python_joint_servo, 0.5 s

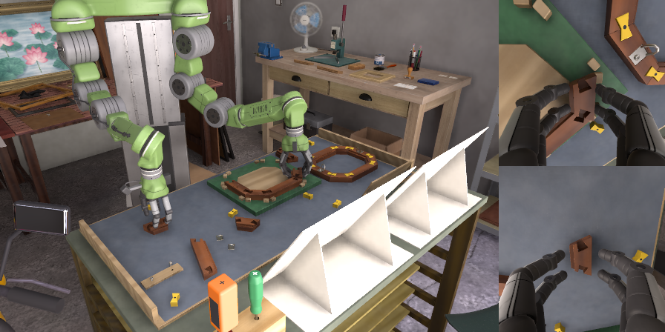R joints -27 20 53 25 135 128 -43, 540 37 940, -8 -3 -100, -91 -41 9, 50, tips 18 -33 147, 18 33 147, -18 33 147, -18 -32 146. L joints 50 -16 63 64 127 136 -27, 343 524 936, 2 8 -100, 27 96 8, 35, tips 18 25 146, 18 -26 146, -18 -25 146, -18 26 146. Torso joints 776. Base. Camera 1588 162 1633, -88 13 -46, 16 99 -2
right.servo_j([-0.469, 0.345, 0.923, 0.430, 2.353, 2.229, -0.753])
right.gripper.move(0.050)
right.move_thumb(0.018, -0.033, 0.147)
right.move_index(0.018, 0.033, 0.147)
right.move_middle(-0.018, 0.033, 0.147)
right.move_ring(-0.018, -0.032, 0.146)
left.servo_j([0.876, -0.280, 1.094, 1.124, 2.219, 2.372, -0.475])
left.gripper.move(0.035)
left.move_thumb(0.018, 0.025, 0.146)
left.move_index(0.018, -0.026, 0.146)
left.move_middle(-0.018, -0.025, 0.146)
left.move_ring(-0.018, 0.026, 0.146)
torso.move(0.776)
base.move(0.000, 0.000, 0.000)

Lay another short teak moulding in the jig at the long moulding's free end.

right.move_index(0.018, 0.033, 0.146)
right.move_middle(-0.018, 0.034, 0.147)
right.move_ring(-0.018, -0.033, 0.146)
left.servo_j([0.876, -0.275, 1.077, 1.127, 2.231, 2.355, -0.463])
left.gripper.move(0.020)
left.move_thumb(0.018, 0.013, 0.143)
left.move_index(0.018, -0.007, 0.140)
left.move_middle(-0.018, -0.004, 0.140)
left.move_ring(-0.018, 0.007, 0.140)
base.move(0.000, 0.000, -0.001)
